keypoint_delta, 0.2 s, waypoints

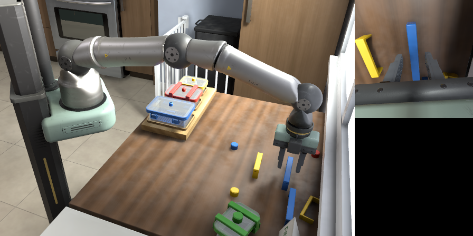R 327 639 730, 0 100 0, 93 0 -38, 40. Base. Camera 686, 0 55 84, 100 -1 0

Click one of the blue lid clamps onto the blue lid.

R500507500500500500500500500 B500500500
